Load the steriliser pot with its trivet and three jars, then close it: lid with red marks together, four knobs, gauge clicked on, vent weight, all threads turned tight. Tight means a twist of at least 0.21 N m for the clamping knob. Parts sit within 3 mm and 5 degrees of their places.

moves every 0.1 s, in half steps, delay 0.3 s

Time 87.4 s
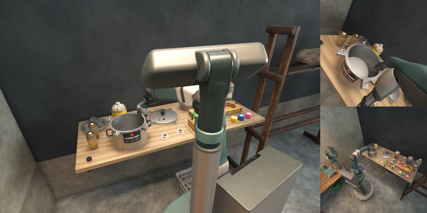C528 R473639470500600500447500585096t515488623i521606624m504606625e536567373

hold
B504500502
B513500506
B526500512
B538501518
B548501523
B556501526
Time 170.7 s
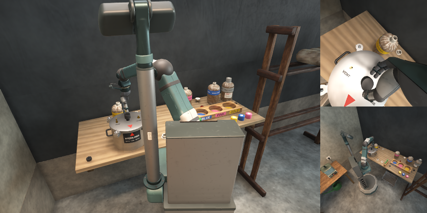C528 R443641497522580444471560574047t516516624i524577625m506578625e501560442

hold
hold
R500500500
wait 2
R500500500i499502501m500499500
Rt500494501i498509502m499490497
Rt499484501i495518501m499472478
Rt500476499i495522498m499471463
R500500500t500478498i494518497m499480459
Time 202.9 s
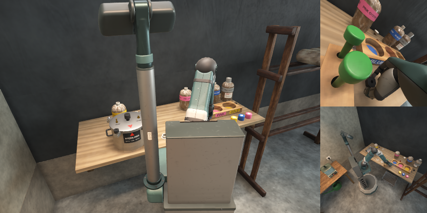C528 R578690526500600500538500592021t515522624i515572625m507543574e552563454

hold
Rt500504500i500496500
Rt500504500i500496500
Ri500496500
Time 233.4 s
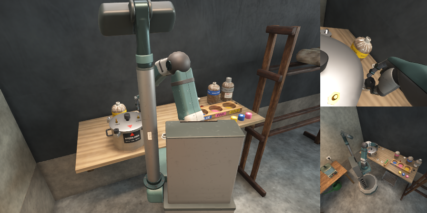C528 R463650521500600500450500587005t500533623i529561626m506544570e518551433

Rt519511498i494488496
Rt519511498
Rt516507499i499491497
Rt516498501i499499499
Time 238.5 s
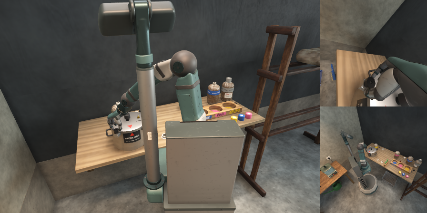C528 R432650462500600500414500551021t515522624i515572625m506543574e521547414

hold
Ri500496500
Rt500503500i500496500
Ri500496500
Rt500503501i499500500
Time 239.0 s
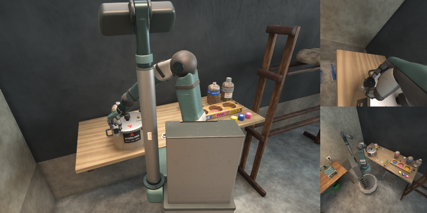C528 R432650462500600500414500551018t515524624i515570625m506543574e521547414

Rt500501500i500497499
Rt500506499i501492498m500500498
Rt501510497i502487497m500500497
Rt501511497i502487497m500500497
Rt501512497i502487497m500500497
Rm500500497
Rm500500497
Rm500500497
hold
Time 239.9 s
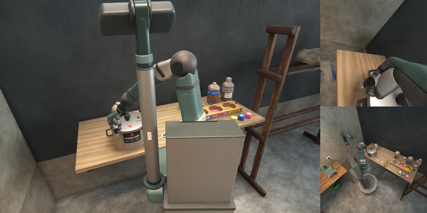C528 R432650462500600500414500551013t516527624i516566625m507544571e521547414

Rm500500497
hold
Rm500500497
hold
hold
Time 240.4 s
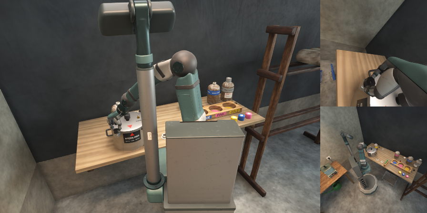C528 R432650462500600500414500551013t516527624i516566625m507544566e521547414

Rm500501499
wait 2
Rt501507498i501493498m500499502
Rt500496500i500504500m500499503
Rt498495500i502505500m500499503
Rt492497500i507502500m500500503
Rt486502500i513497500
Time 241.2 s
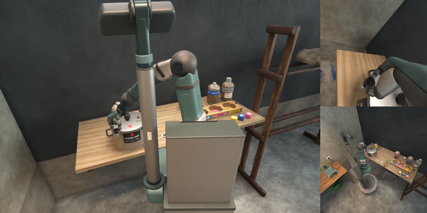C528 R432650462500600500414500551014t516527624i516566625m507544564e521547414

Rt484507500i515493500m500500502
Rt489509500i510492500
Rt499510500i502491499m500500501
Rt507513499i494488497m500500501
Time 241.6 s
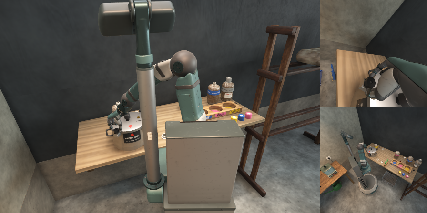C528 R432650462500600500414500551018t508523624i523569625m507544567e521547414

Rt511514498i492486496
Rt512508499i493490497m500500501
Rt512508499
Rt513508498i493490496
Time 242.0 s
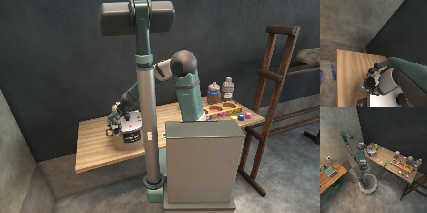C528 R432650462500600500414500551003t500533624i531559625m507543569e521547414

Rt514509498i493490496m500500501
Rt515510497i492490495
R502500501499500498500t515511497i492490496
Rt515512496i492489495
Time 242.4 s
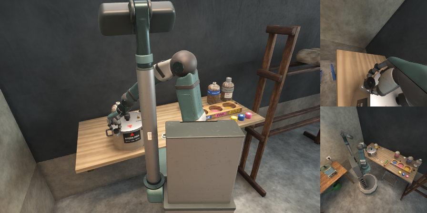C528 R432650462500600500414500551005t502532624i529560626m507543570e521547414

R502498501500500500500t514513496i494487496
Rt514515496
R503498503t509499500i497502500
Rt508496500i498504500
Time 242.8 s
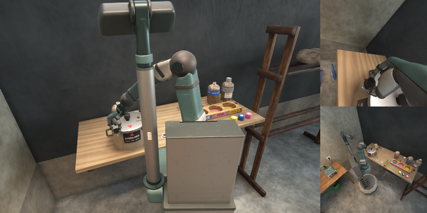C528 R432650462501600500414501551011t507528624i520564626m507543571e521547414

Rt506495500i499505500
R503500503t497497500i504503500
Rt488501500i511499500
Rt483506500i516494500
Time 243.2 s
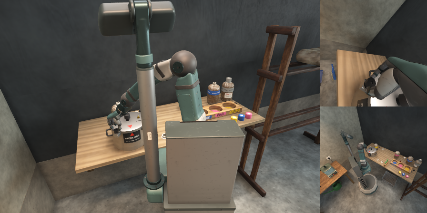C528 R432650462500600500414500551016t515525624i515568626m507543571e521547414

Rt484509500i514492500
Rt494510500i507491499
Rt504512499i498489498
Rt511514498i492486496
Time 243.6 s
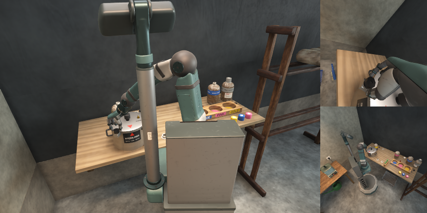C528 R432650462500600500414500551017t506524624i526568626m507543571e521547414

Rt512509499
Ri493490497
Rt512508499
Rt513508498i492491496
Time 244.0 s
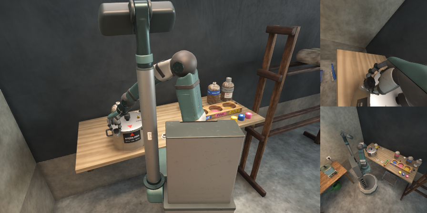C528 R432650462500600500414500551002t500534624i531559625m507543571e521547414

Rt515508497i492491495
Rt517509497i492491495
Rt518510497i493490496
Rt518511497i493489496
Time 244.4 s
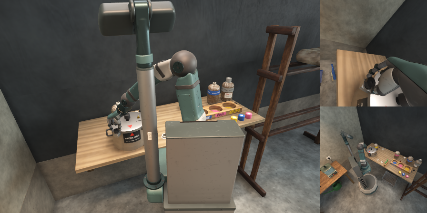C528 R432650462500600500414500551004t500533624i528560626m507543571e521547414

Rt518512497
Rt515498501i494503500
Rt515496501i496505500
Rt514495501i497506500
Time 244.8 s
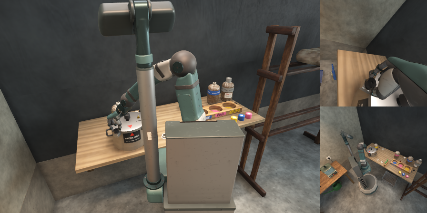C528 R431650462500600500414500551009t502529623i520563625m507543571e521547414

Rt502497500i501503500
Rt491499500i508500500
Rt484504500i515496500
Rt483508500i516492500
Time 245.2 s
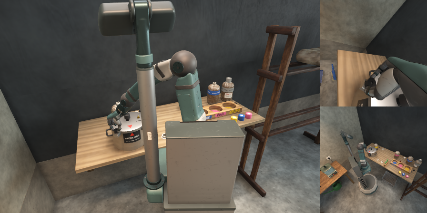C528 R432650462500600500414500551017t517524624i515569625m507543571e521547414

Rt490509500i510492500
Rt500511500i501490499
Rt508513499i493487497
Rt511513498i492486496
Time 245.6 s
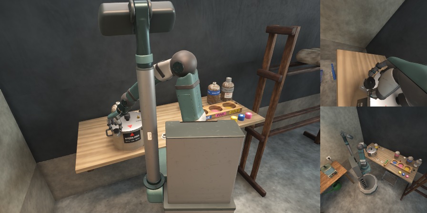C528 R432650462500600500414500551014t502526624i529567626m507543571e521547414

Rt512509499i493489496
Rt512508499i493489496
Rt513509498i492489495
Rt513509497i491490495
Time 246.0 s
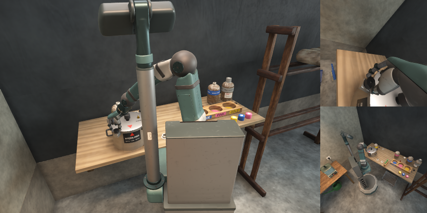C528 R432650462500600500414500551004t501533624i531560626m507543571e521547414

Rt515509497i491490495
Rt517510497i492489496
Rt517511497i493489496
Rt518512497
hold
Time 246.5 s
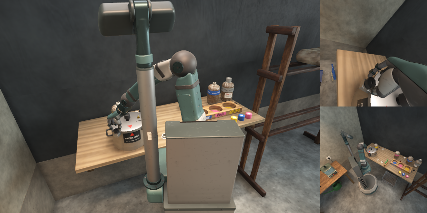C528 R432650462500600500414500551007t502531623i525562625m507543571e521547414

Rt515509499i498491498
Rt515500501i497500500
Rt516494501i496506500
Rt513495501i496506500
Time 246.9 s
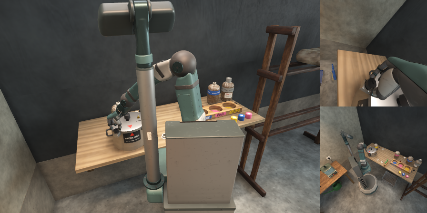C528 R431650461500600500414500550010t502529623i519564625m507543571e521547414

Ri498503500
Rt500498500i500501500
Rt498499500i501501500
Rt500501500i499500500
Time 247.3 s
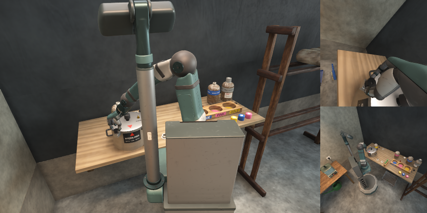C528 R432650462500600500414500551018t517524624i515570626m507543571e521547414

Rt499500500i500501500m500500502
hold
Rm500500502
R500498500t499496501i500504500m500500502
R500490500
R500480500
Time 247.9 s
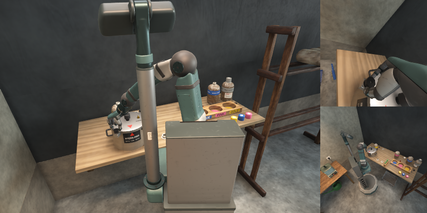C528 R432650462500600500414500551020t516523624i515572626m507543572e521547414

R502464499t500498500
R502452501
R500448500
R500454500
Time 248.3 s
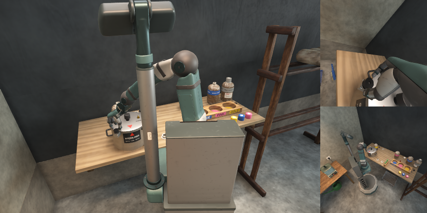C528 R432647462500600500414500551025t515519625i515575626m507543574e522547413

R500468500
R500480500
hold
hold
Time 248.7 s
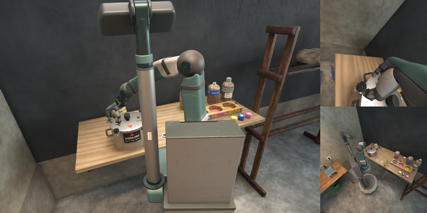C528 R432637462500600500414500551026t515518625i515575626m507543574e527546410

hold
B500500501
B500500507
B500500518
B500500529
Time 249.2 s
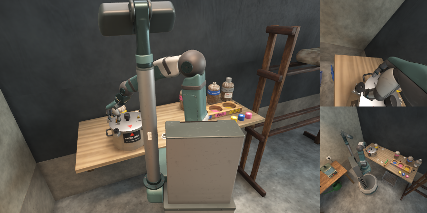C528 R432635462500600500414500551026t515518625i515575626m507543574e528546410

B500500538
R498500499 B500500547
B500500555
B500500562
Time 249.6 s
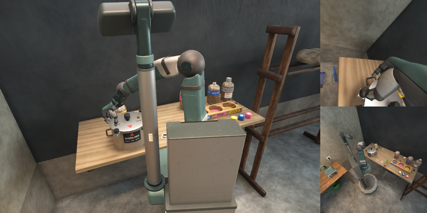C528 R428635456500600500411500546026t515518625i515576626m507543574e527546409

R501498498 B500500568
B500500574
B500500577
B500500579
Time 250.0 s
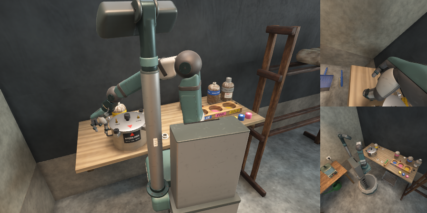C528 R418635437500600500404500530026t515518625i515575626m507543574e524546408

B500500580
B500500580
B500500578
B500500574
